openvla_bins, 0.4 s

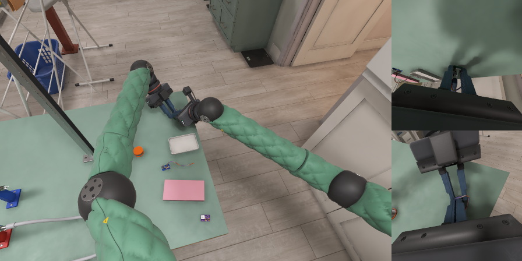R -84 -68 847, -64 1 77, 56 -68 47, 2. L -103 -73 873, 50 73 47, 56 -68 47, 19. Camera 702, 2 -56 -83

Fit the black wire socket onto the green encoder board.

128 128 128 128 128 128 0 128 130 130 128 128 128 37
